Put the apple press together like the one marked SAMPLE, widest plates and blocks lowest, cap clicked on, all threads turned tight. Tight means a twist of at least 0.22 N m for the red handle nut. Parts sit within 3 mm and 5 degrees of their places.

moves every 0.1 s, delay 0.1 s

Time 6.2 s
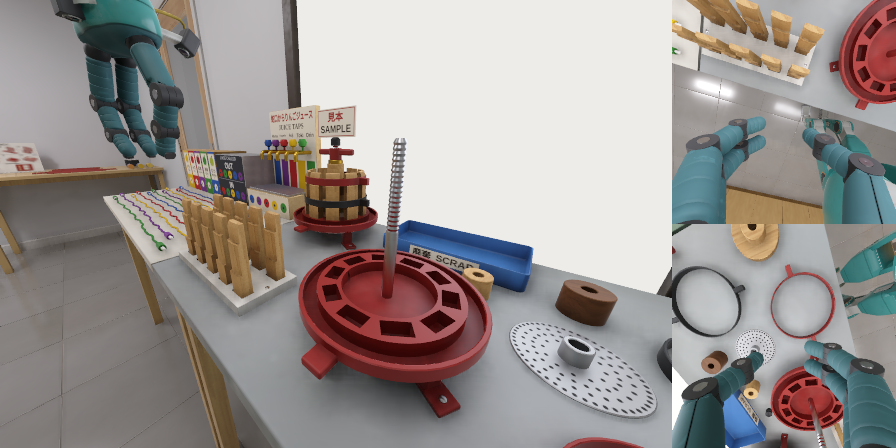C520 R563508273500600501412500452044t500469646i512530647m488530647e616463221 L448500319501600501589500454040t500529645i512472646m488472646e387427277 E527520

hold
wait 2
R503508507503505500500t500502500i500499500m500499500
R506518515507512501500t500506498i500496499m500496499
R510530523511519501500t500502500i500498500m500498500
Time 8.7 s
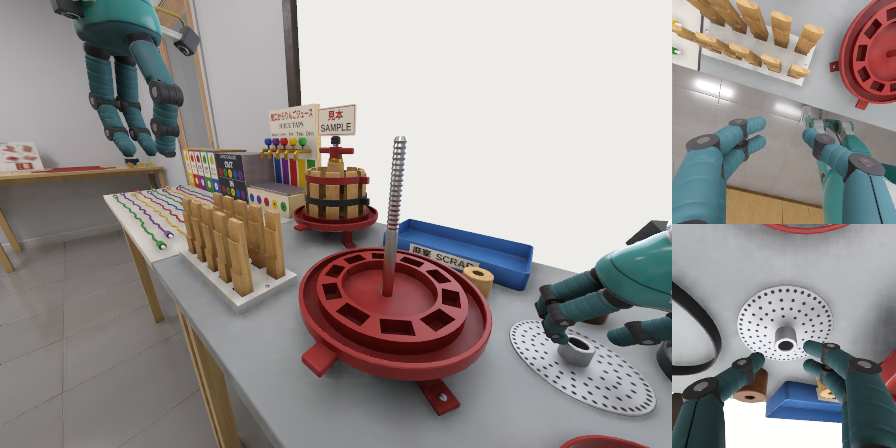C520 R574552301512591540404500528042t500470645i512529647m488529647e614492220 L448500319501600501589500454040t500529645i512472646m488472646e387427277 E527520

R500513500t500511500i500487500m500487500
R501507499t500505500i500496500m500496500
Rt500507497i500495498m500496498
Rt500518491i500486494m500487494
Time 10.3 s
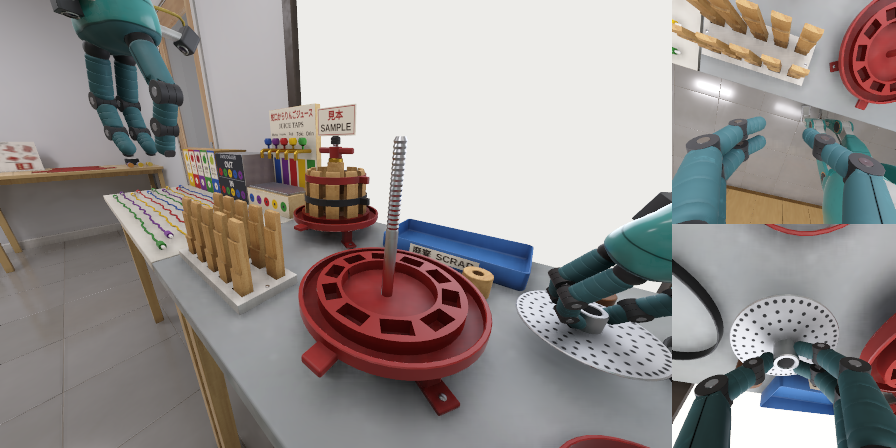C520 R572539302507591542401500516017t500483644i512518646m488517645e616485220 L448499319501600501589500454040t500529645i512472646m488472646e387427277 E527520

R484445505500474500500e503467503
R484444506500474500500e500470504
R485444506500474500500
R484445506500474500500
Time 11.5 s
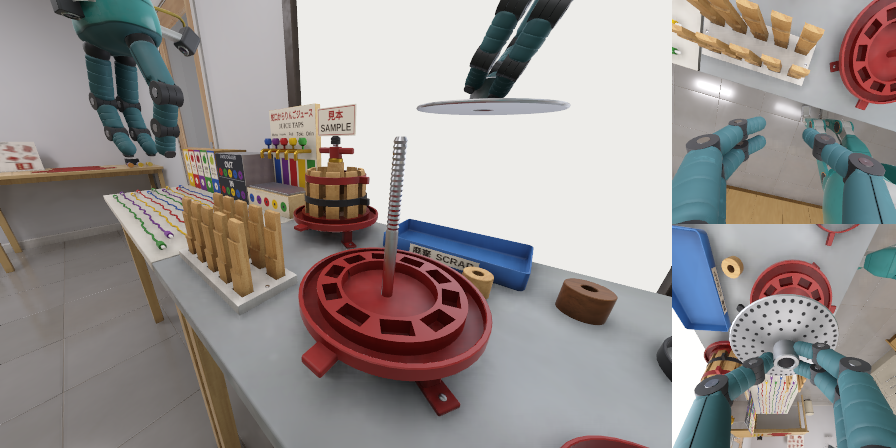C520 R535486313463591521451500413017t500483644i512518646m488517645e599461243 L448500319501600501589500454040t500529645i512472646m488472646e387427277 E527520

R464505512500483500500e469501522
R478509507501490500500e482504511
R492507503501496500500
hold
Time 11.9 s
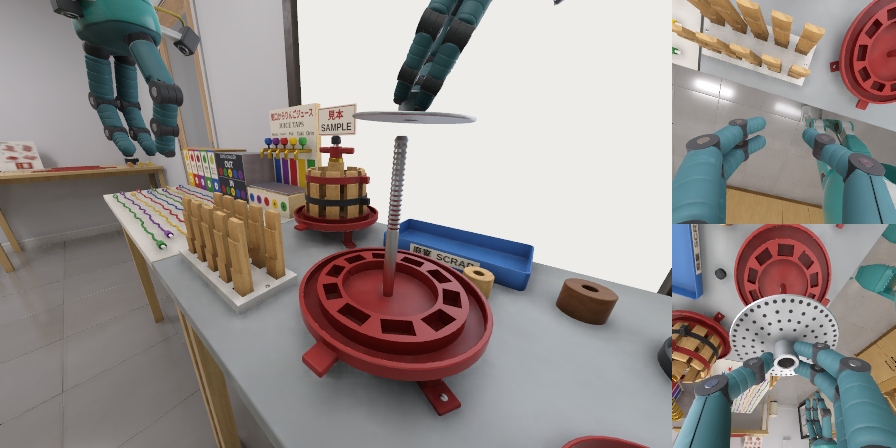C520 R521488318460591512472500404017t500483644i512518646m488517645e586461253 L448500319501600501589500454040t500529645i512472646m488472646e387427277 E527520

hold
hold
hold
hold
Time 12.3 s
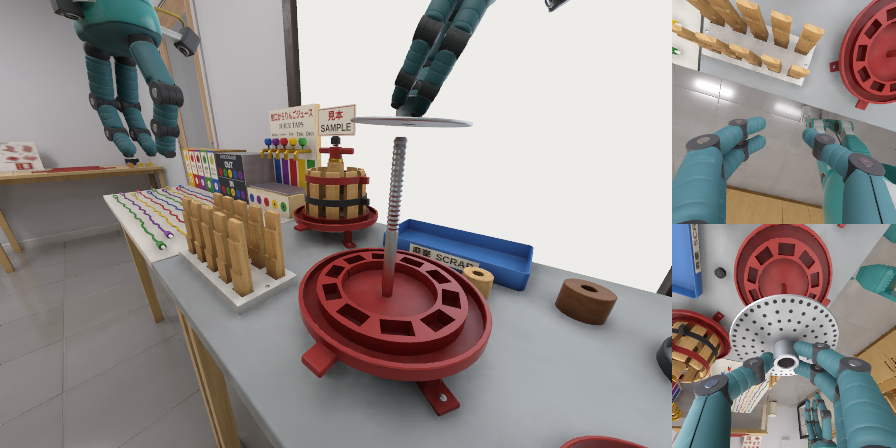C520 R521489318460591512472500404017t500483644i512518646m488517645e585461253 L448500319501600501589500454040t500529645i512472646m488472646e388427277 E527520

hold
R497502499498500498500
R494505499496500496500t500527486i500475489m500478490
R494509499497500496500
R498512500
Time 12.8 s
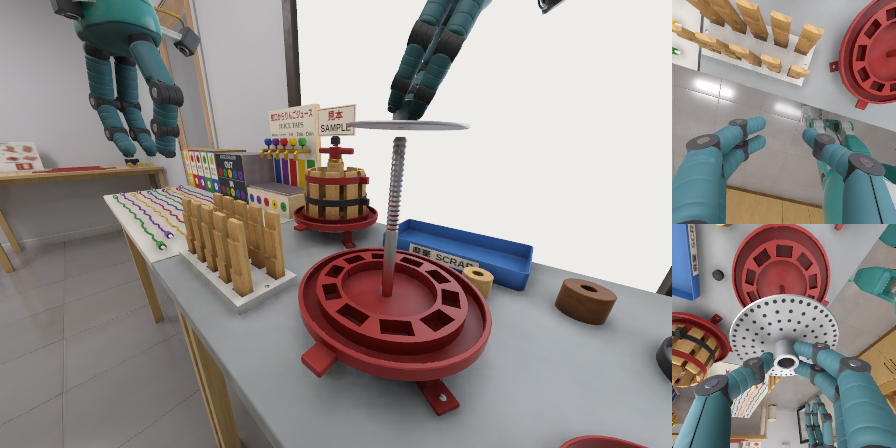C520 R519491317463592509472498404017t500483644i512518646m488517645e582461255 L448500319501600501589500454040t500529645i512472646m488472646e387427277 E527520

R500517500
R501522500
R500531499
R499539499
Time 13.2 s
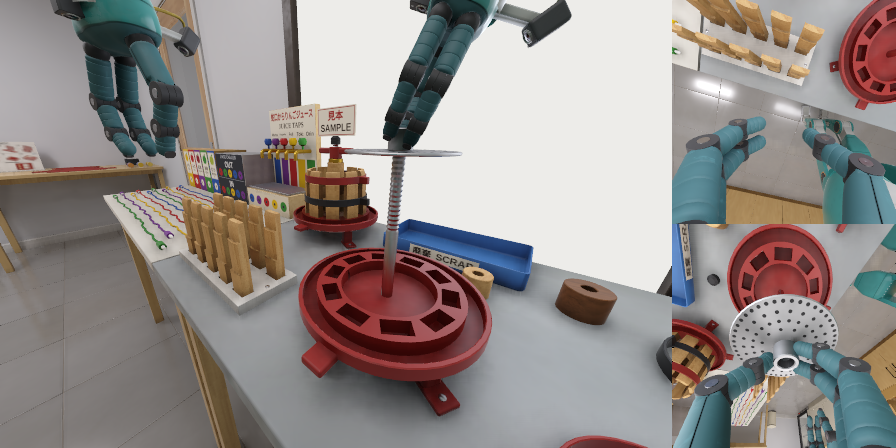C520 R519500318464593509472498404017t500483644i512518646m488517645e584467254 L448500319501600501589500454040t500529645i512472646m488472646e387427277 E527520

R500542499e505522498
R501543499e505521497
R500542499e503523497
R500543499e501524497
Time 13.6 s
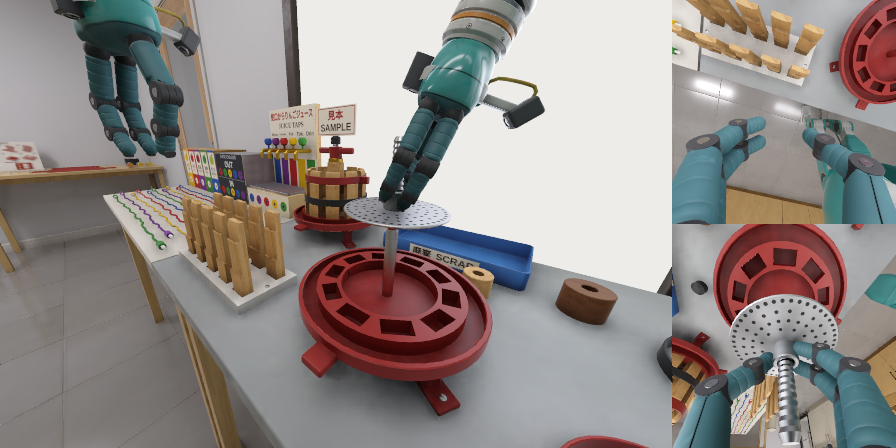C520 R519518318464593509472498404017t500483644i512518646m488516645e585477253 L448500319501600501589500454040t500529645i512472646m488472646e387427277 E527520

R500543499e500523497
R500542499e499522497
R500536499e498520497
R500528499e498515498
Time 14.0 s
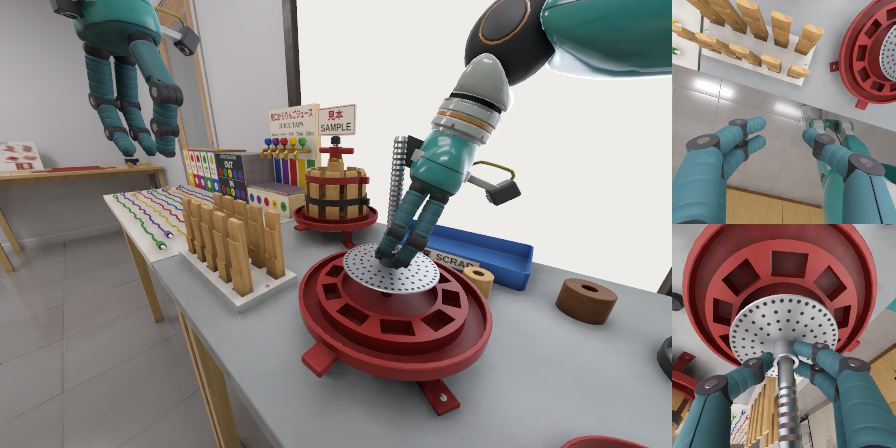C520 R519535318464593509472498404017t500482644i512518645m488516645e585485252 L448500319501600501589500454040t500529645i512472646m488472646e387427277 E527520

R500519499
R500511499
R500504499
hold
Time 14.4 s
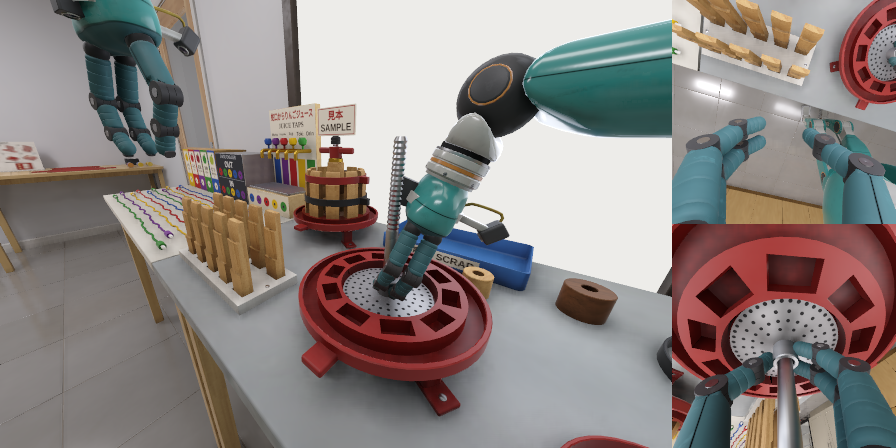C520 R519544318464593509472498404017t500482644i512518645m488516645e584490252 L448500319501600501589500454040t500529645i512472646m488472646e387427277 E527520

hold
R500500499t500515494i500487496m500489496
Rt500501500i500499500m500499500
Rt500499500i500501500m500501500
Rt500498500i500503500m500503500
Rt500498500i500504500m500504500
hold
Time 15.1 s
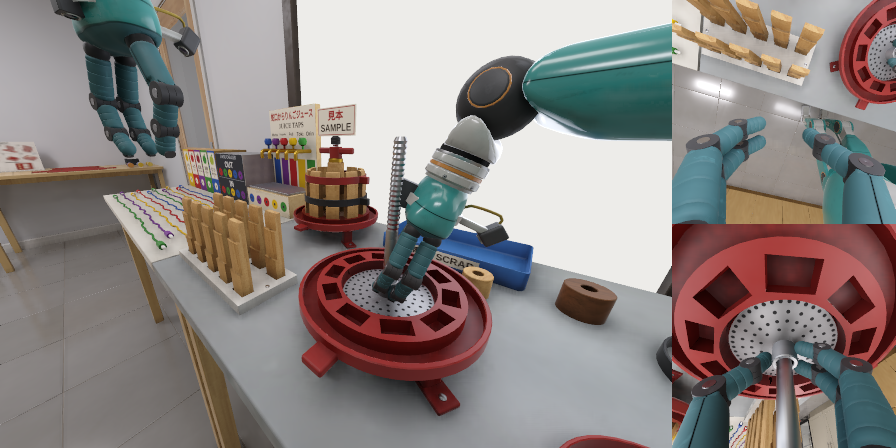C520 R519544317464593509472498404023t500479645i512520646m488519646e584490252 L448500319501600501589500454040t500529645i512472646m488472646e387427277 E527520

Rt500498499
Rt500499499
hold
Rt500499501i500501500m500502500
R502495500t500498501i500502500m500503500
R505487499t500498501
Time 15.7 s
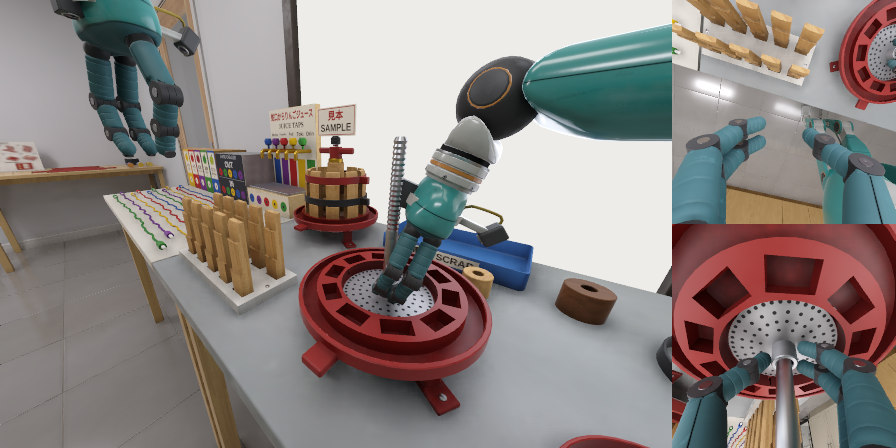C520 R519544317464593509472498404029t500477644i512523646m488522646e585490252 L448500319501600501589500454040t500529645i512472646m488472646e387427277 E527520

R510479497t500498501i500502501m500502501
R518474495
R525471490499501500500t500493500i500506500m500507500
R530470484498504499500t500494500m500506500
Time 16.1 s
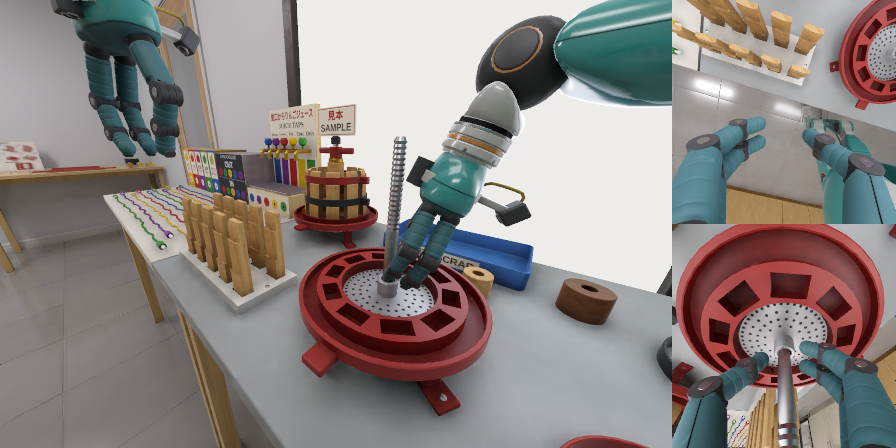C520 R525535316464593509472498404034t500474645i512525647m488525647e591485249 L448500319501600501589500454040t500529645i512472646m488472646e387427277 E527520

R532471475497510496500
R533474467495517493500i500502500e530475477
R532476461493521491500
R531477460493522491500
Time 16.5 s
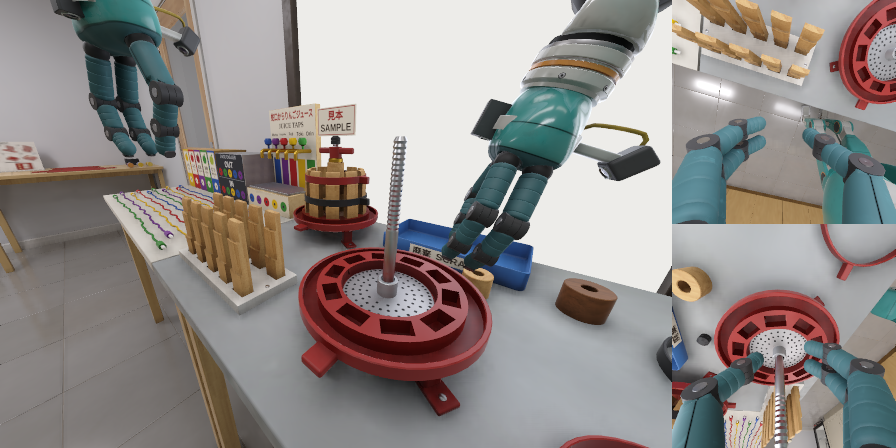C520 R539523304473596510454496412044t500469645i512530646m488530646e604475239 L448500319501600501589500454040t500529645i512472646m488472646e387427277 E527520

R531478460493522491500
R532477460492522491500
R531478460492522491500
R530479461493522491500
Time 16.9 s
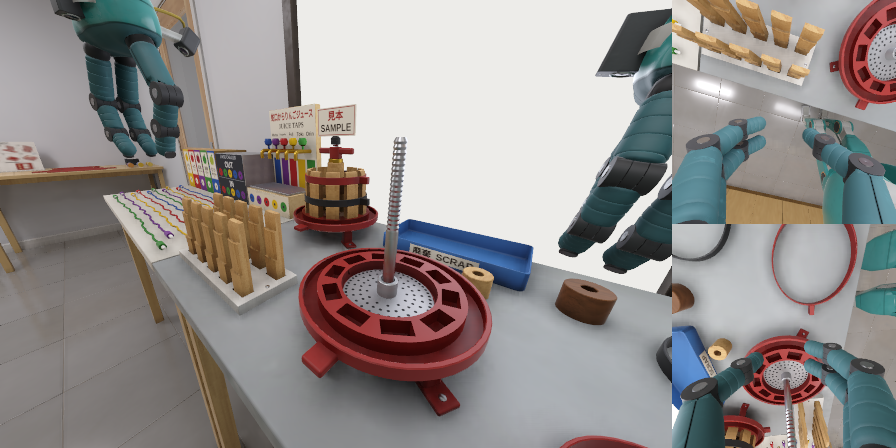C520 R552514288487599507429496429044t500469645i512530646m488530646e611468230 L448500319501600501589500454040t500529645i512472646m488472646e387427277 E527520

R525487468494518492500
R517498479495512495500e507490486
R510504489497507497500
R504503496
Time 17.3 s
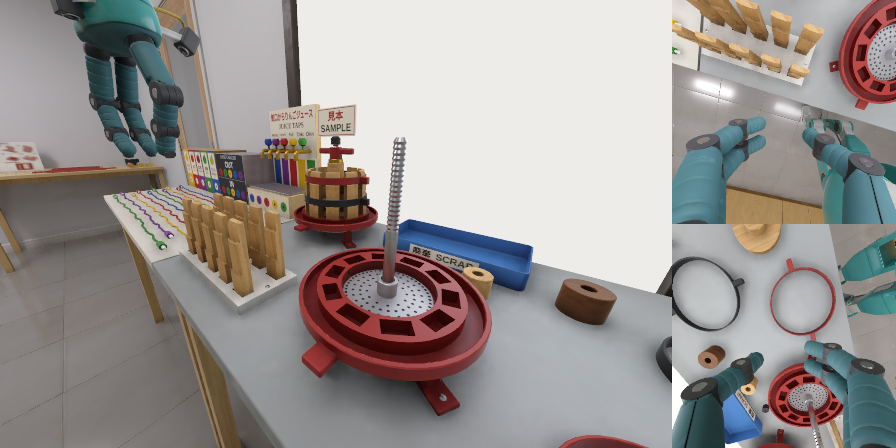C520 R563509273499600501412500452044t500469645i512530646m488530646e616460220 L448500319501600501589500454040t500529645i512472646m488472646e387427277 E527520

R500500499
hold
hold
R507505493501497502500t500491500i500509500m500509500
R515512484504493504500
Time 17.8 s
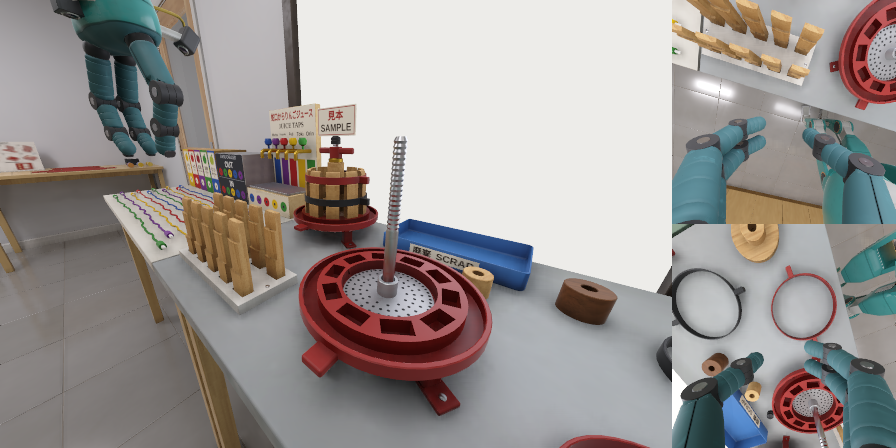C520 R564509273500600500412500453044t500469645i512530646m488530646e616460220 L448500319501600501589500454040t500529645i512472646m488472646e387427277 E527520

R524519473507490506500
R531523465508488508500
R535526461509486509500
R535527460509485509500
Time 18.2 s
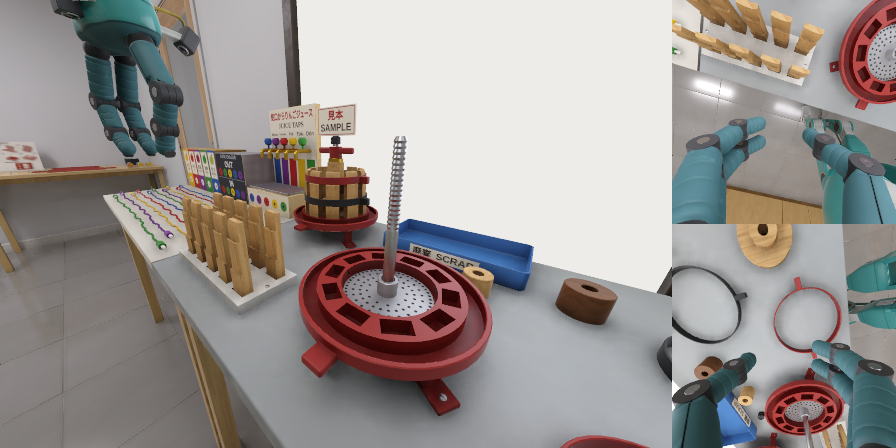C520 R573517262491599509419498441061t500460645i512538646m488538646e624464198 L448500319501600501589500454040t500529645i512472646m488472646e387427277 E527520

R535527460509485509500
R535527461510485510500
R534527463510485509500
R532526466509486508500
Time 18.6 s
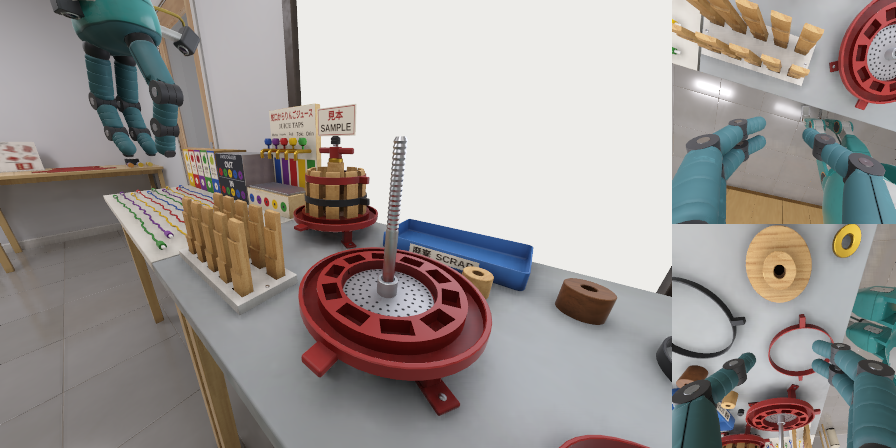C520 R590530243471594519437497422061t500460645i512539646m488539646e620454159 L448500319501600501589500454040t500529645i512472646m488472646e387427277 E527520

R524524475507490505500
R514521486504495502500
R506513494
R501504498500499500500
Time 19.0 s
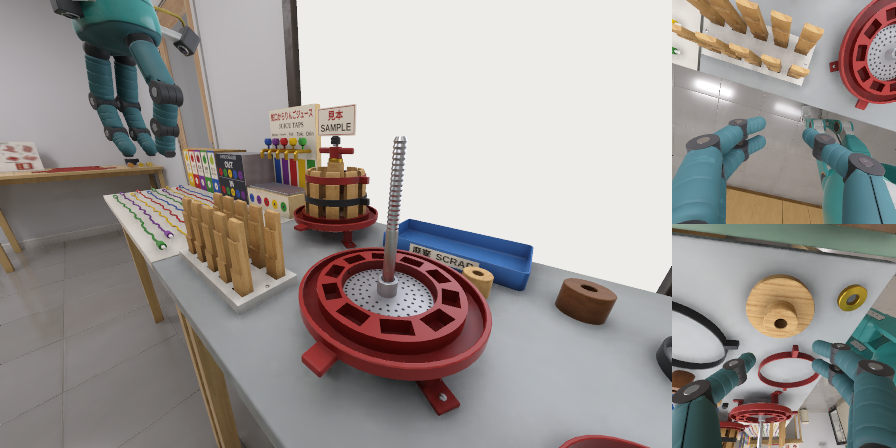C520 R598540234463590523447500415061t500460645i512539646m488539646e618452154 L448500319501600501589500454040t500529645i512472646m488472646e387427277 E527520

hold
hold
hold
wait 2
R504507502
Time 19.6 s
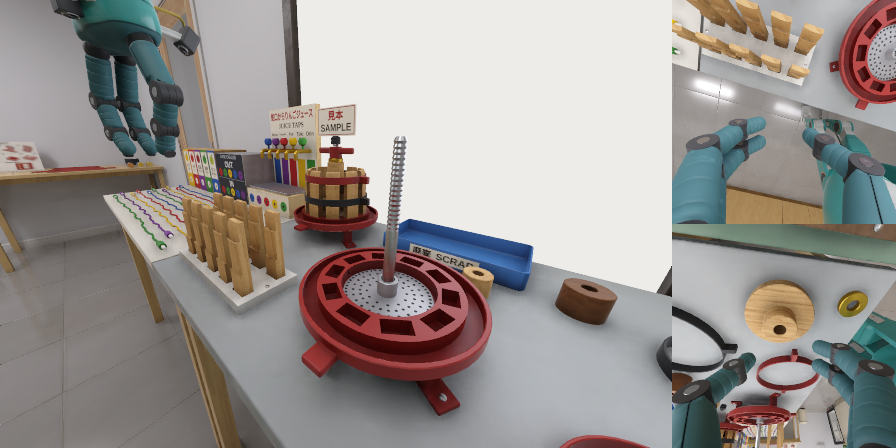C520 R598540234463590523447500415061t500460645i512539646m488539646e618452154 L448500319501600501589500454040t500529645i512472646m488472646e387427277 E527520

R506515503
R505521502
R502523500t500504500i500496500m500496500
R501521500t500512500i500488500m500488500
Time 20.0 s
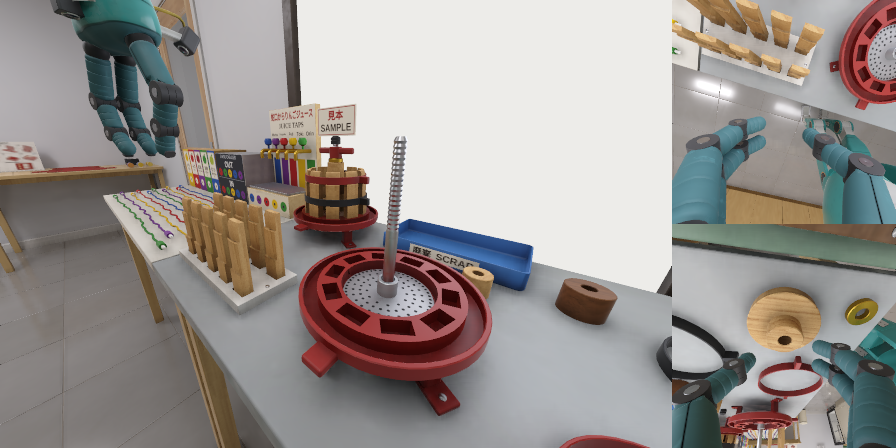C520 R600546234462590523447500415061t500460645i512539646m488539646e619456156 L448500319501600501589500454040t500529645i512472646m488472646e387427277 E527520

R500516500t500512500i500488500m500488500
R500509500t500511500i500489500m500489500
Rt500506498i500496499m500495499
Rt500518494i500488496m500487496
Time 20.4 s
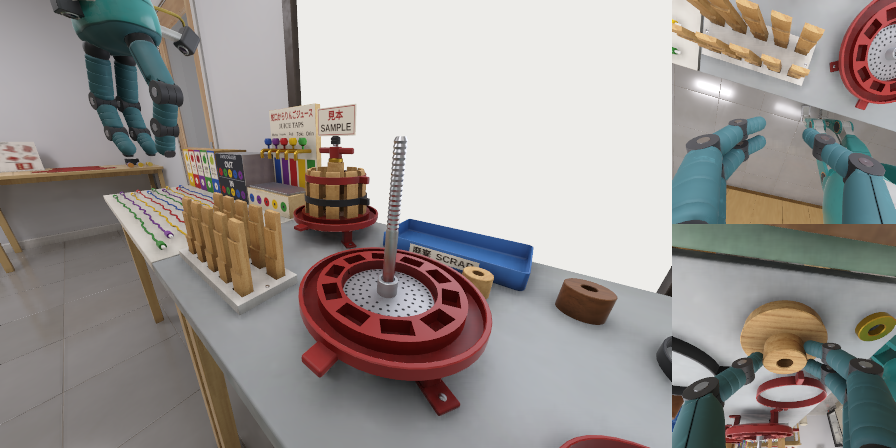C520 R600553234463590523447500415041t500470646i512529647m488529647e621460158 L448500319501600501589500454040t500529645i512472646m488472646e387427277 E527520

Rt500530487i500478492m500478492
Rt500531487i500477493m500476492
Rt500533486i500475492m500474491
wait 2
R500489500
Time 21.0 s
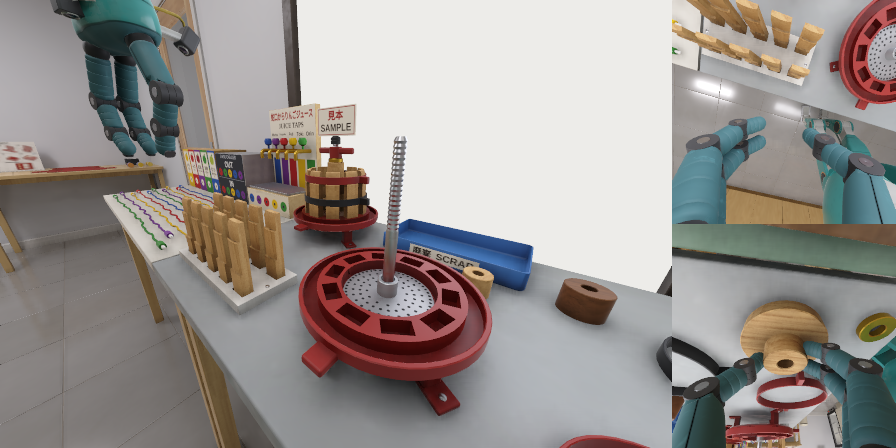C520 R600553234463590523447500415038t500473644i512528646m488528646e621460158 L448500319501600501589500454040t500529645i512472646m488472646e387427277 E527520

R499477501
R496466505500499500500
R491459509
R485453516500498500500
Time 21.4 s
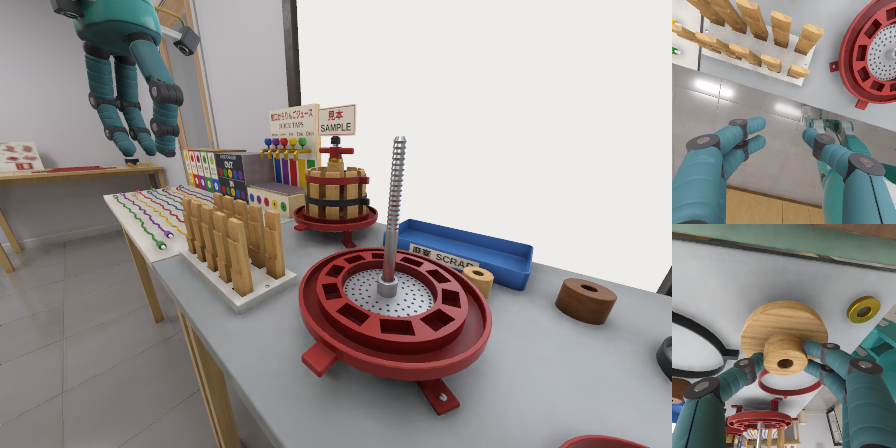C520 R599542236463590523448500415038t500473644i512528646m488528646e619455156 L448499319501600501589500454040t500529645i512472646m488472646e387427277 E527520

R478450522500497500500
R476449525500496501500
R476449525500496501500e506501520
R477449525500497500500e508504524
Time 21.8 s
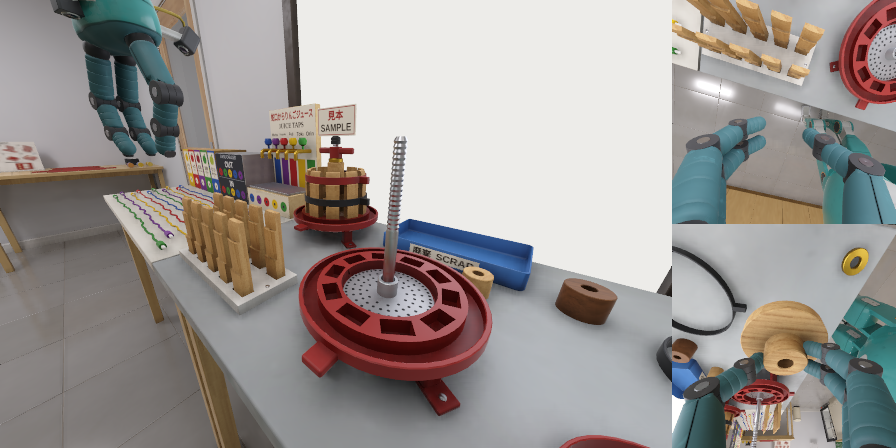C520 R589517246462590521453500412038t500473644i512528646m488528646e620453161 L448499319501600501589500454040t500529645i512472646m488472646e387427277 E527520

R475448526500497500500e509506530
R475449526500497501500e508505537
R474452528500497501500
R471457532501497500500
